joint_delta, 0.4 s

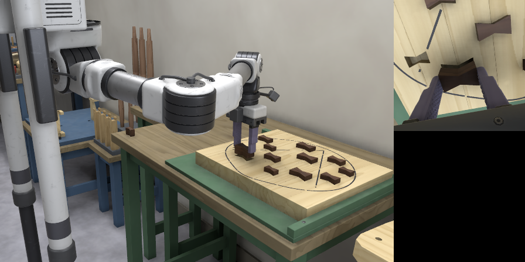R joints 82 85 -88 119 -93 94 36, 634 -168 88, 0 0 -100, 0 -100 0, 49. Torso joints 637. Base. Camera -82 -927 485, 56 76 -33, 81 -59 0

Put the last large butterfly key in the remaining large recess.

R498491483497483489504490 B500500500
